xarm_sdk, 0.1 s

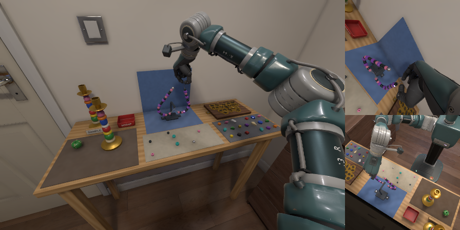R 640 -247 208, -2 -28 -96, 97 24 -9, 4, tips 17 32 107, 18 59 108, 7 44 68, -10 41 60, -22 41 54. Base. Head -18 33. Camera 138 -31 401, 79 -25 -55, -30 -95 0
arm.set_servo_cartesian([639.7, -247.4, 208.0, -174.8, 15.6, 105.3])
arm.set_gripper_position(40)
arm.move_thumb(17.4, 31.9, 106.8)
arm.move_index(18.4, 59.0, 108.5)
arm.move_middle(6.7, 43.8, 67.8)
arm.move_ring(-9.7, 41.2, 60.3)
arm.move_little(-21.8, 40.8, 54.3)
base.move(0.0, 0.0, 0.0)
head.move(-17.7, 33.4)

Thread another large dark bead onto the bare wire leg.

arm.set_servo_cartesian([638.0, -241.1, 225.2, -174.8, 15.6, 105.3])
arm.set_gripper_position(105)
arm.move_thumb(17.4, 27.9, 105.8)
arm.move_index(17.4, 65.3, 107.4)
arm.move_middle(6.6, 43.8, 70.8)
arm.move_ring(-9.7, 41.2, 62.3)
arm.move_little(-21.8, 40.8, 56.3)
base.move(-0.2, -0.1, 0.0)
